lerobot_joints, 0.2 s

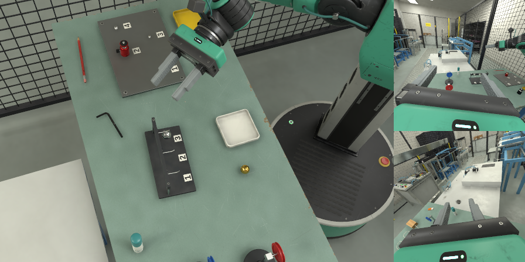R joints -5 76 34 132 45 -72 -127, 529 -504 359, 91 -24 -33, -28 -95 -9, 46. L joints 79 46 -68 131 41 -31 -137, 521 -8 362, 50 -86 -7, -87 -49 -10, 110. Torso joints 566. Camera 965 -290 1086, -45 -15 -88, -42 90 7
{"right_j1.pos": -4.7, "right_j2.pos": 75.6, "right_j3.pos": 33.6, "right_j4.pos": 132.3, "right_j5.pos": 44.6, "right_j6.pos": -72.1, "right_j7.pos": -127.1, "right_grip.pos": 42, "left_j1.pos": 78.5, "left_j2.pos": 45.8, "left_j3.pos": -67.5, "left_j4.pos": 131.0, "left_j5.pos": 41.2, "left_j6.pos": -31.1, "left_j7.pos": -136.6, "left_grip.pos": 100, "t1.pos": 566.3}

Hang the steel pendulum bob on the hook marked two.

{"right_j1.pos": -6.5, "right_j2.pos": 78.5, "right_j3.pos": 26.8, "right_j4.pos": 131.2, "right_j5.pos": 41.3, "right_j6.pos": -75.5, "right_j7.pos": -118.2, "right_grip.pos": 42, "left_j1.pos": 78.5, "left_j2.pos": 45.8, "left_j3.pos": -67.5, "left_j4.pos": 131.1, "left_j5.pos": 41.2, "left_j6.pos": -31.1, "left_j7.pos": -136.6, "left_grip.pos": 100, "t1.pos": 566.3}
